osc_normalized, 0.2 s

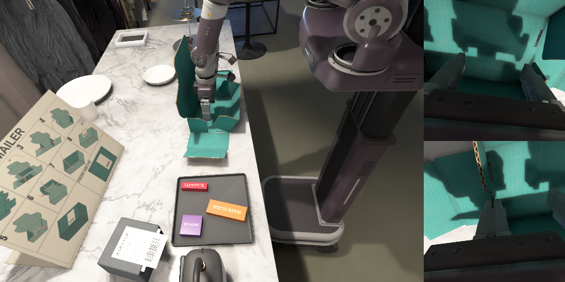R 460 -115 56, 2 1 -100, 0 100 1, 2. L 460 26 56, 1 0 -100, 4 100 0, 94. Base. Camera 325 761 663, 13 -68 -73, -99 -10 -8

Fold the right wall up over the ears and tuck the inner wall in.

[-0.002, 0.001, 0.002, 0.000, 0.000, 0.000, 1.00, -0.045, 0.040, 0.161, -0.002, -0.006, -0.193, -1.00, 0.000, 0.000, 0.000]
